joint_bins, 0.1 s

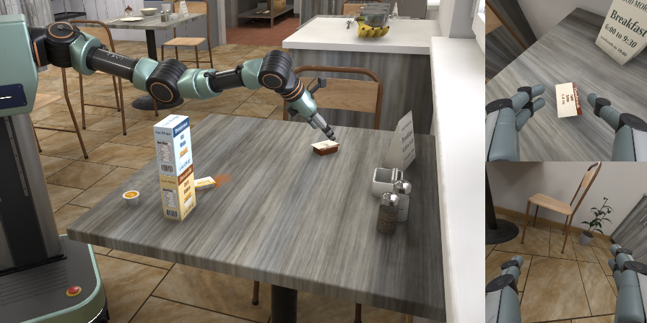R joints -39 35 112 115 -16 -27, 402 -255 591, 81 48 -34, 58 -72 38, 126, tips 0 -75 146, 12 74 147, -12 74 147. L joints 58 47 40 -10 -83 133, 508 816 817, -4 65 -76, 98 -11 -14, 63, tips 0 41 145, 12 -40 146, -12 -40 147. Torso joints 478. Camera 1426 164 1252, -82 37 -43, 42 91 -3

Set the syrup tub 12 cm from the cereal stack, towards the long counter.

128 128 128 128 128 128 255 128 128 128 128 128 128 128 128 128 128 128 128 128 128 128 128 128 128 128 128 128 128 128 128 128 128
